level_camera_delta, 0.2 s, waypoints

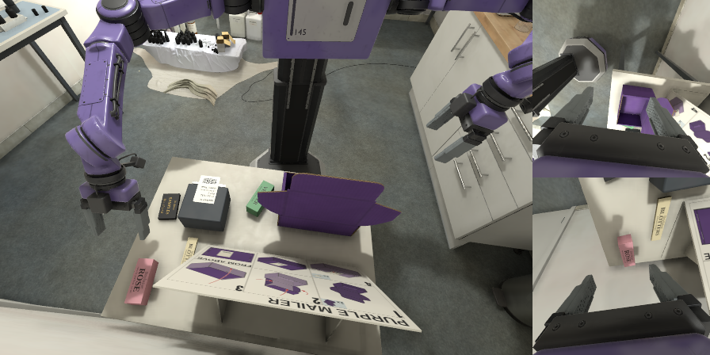R -318 532 199, -4 87 -50, 100 0 -8, 94. L 414 429 385, -21 98 3, -18 0 -98, 94. Base. Camera 693, 1 84 54, 100 -2 0

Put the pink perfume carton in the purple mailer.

R499500501500500500500 L499499501500500500500 B506500519
